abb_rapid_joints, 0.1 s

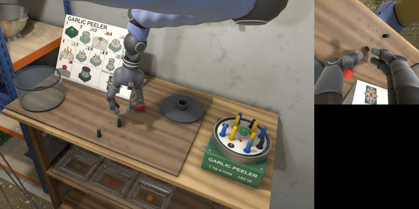R joints 82 29 -113 108 -66 -4 26, 588 -87 107, -18 4 -98, -76 63 16, 21, tips 0 -22 176, 15 21 178, -15 22 178. Torso joints 914. Camera 114 -702 752, 57 53 -63, 72 -69 7
MoveAbsJ [82.4,29.1,-113.3,107.7,-66.3,-4.0,26.3], vmax, fine, tool0;
g_MoveTo 21.4;
Set_thumb [0.0,-22.4,176.1];
Set_index [15.2,21.4,178.0];
Set_middle [-15.2,21.7,177.8];
Set_torso [914.3];

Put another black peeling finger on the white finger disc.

MoveAbsJ [81.0,27.0,-114.6,106.3,-65.3,-5.2,23.0], vmax, fine, tool0;
g_MoveTo 21.3;
Set_thumb [0.0,-22.0,176.5];
Set_index [15.2,21.3,178.0];
Set_middle [-15.2,21.0,177.7];
